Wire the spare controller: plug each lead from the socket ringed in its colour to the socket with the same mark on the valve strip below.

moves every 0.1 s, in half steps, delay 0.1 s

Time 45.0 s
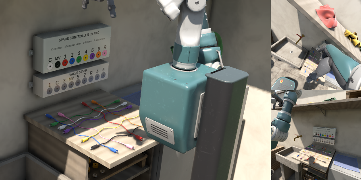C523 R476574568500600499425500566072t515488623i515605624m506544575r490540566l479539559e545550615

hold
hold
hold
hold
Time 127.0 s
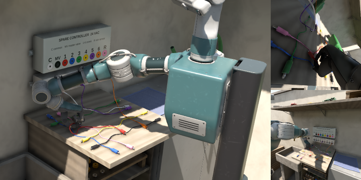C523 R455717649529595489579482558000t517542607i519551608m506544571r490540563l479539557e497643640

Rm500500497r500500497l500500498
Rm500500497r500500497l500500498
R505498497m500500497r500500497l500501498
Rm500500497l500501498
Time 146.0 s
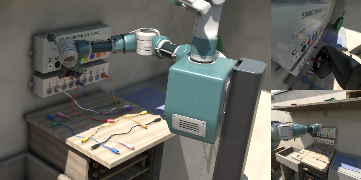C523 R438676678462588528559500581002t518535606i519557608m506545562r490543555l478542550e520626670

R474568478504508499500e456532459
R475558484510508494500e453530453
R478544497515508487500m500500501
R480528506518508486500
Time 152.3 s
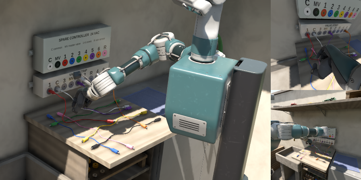C523 R451699653452587493479496598010t517529606i517565608m506543574r490541564l478539558e541632681

R549534447497428497500e574496519
R549534447497428497500e564492515
R544532452498432498500e547492509
R535534461498448498500e528498504
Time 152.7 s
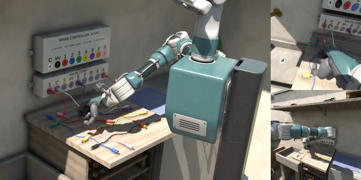C523 R462707641465588469432499573011t517529606i517565608m506543574r490541565l479539559e556631685

R523532472498464500500e512504501
R512526484500480500500
R505518495
hold
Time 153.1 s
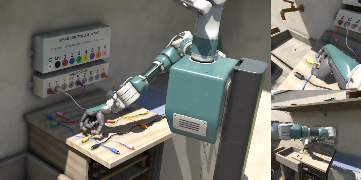C523 R468714635476588460414500550011t517529606i517565608m506543574r490541565l479539559e559632685

hold
hold
hold
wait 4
R495502495
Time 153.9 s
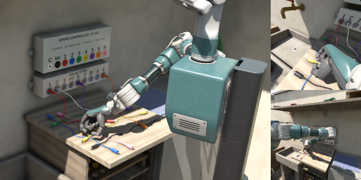C523 R468715635476588460414500550011t517529606i517565608m506543574r490541565l479539559e559632685

R492508490
R489514485
R487520485
R490522488
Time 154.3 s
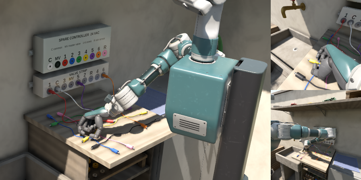C523 R466717633476588460414500550011t517529606i517565608m506543574r490541565l479539559e557634685

R498520491t500502500i500498500
R500514498500500500500t500502499i500498499
R502508498t500502500i500499500
R502506498t500501500i500498500
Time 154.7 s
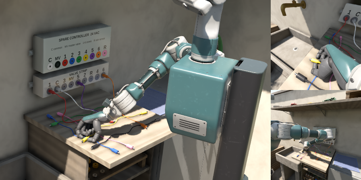C523 R465721632476588459414500550008t517530606i518564607m507543574r490541565l479539559e555637684

Rt500503499i500496499m500500498r500500498l500500498
Rt500505498i501494498m500500497r500500497
R503506497t500505498m500500497l500500497
Rt500504499m500500497r500500497
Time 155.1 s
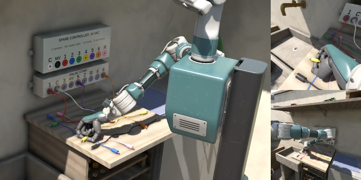C523 R465721632476588459414500550003t518534604i518560606m507543571r490541563l479539557e555637684

Ri500496500m500500497r500500497l501501498
Rt500503500m500500497l501501498
Ri501495499m500500497r500500497l500501498
Rt501504499m500500497l500500498
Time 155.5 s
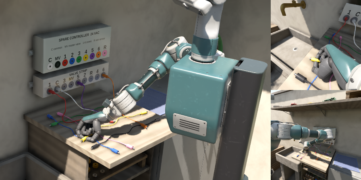C523 R465721632476588460414499550001t518535605i518560606m507543568r490541560l479540555e555637684

Ri501495499m500500497r500501497l500500498
R503506495t500504499l500501498
Rt500506498i501493498m500501499
R505500497t501512494i502488494r499501500
R506490499t502518490i503483490
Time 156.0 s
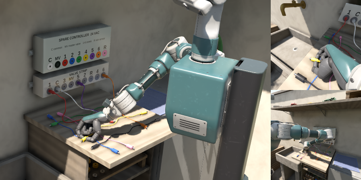C523 R465721632476588460414499550001t518536605i519559607m507544564r490542557l478541552e555637684

R512468509500508498500i503483490m500501499r499501499
R522444519502516498500t502514492i503486492r500501499l500500499e531464509
R532424532505528497500t501510495i502490495m500501498r500501498l500501499e543458510
R538412539505538497500t501508496i502491496e557456511
